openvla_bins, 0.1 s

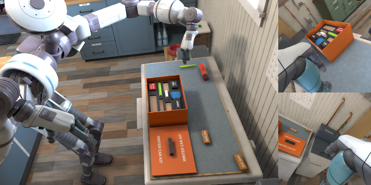R -219 157 748, 13 71 69, 97 4 -23, 119, tips 21 -14 152, 30 130 154, 6 130 155. L 284 -205 1404, 13 69 72, 28 -72 63, 17, tips 22 -32 153, 23 -85 155, 9 -54 93. Base. Camera 1018, -13 -71 -69

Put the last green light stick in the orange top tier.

128 128 128 128 128 128 255 128 128 128 128 128 128 128 128 128 132 121 140 125 118 119 37 128 128 128 128 128 128 128 128 128 128 128 128
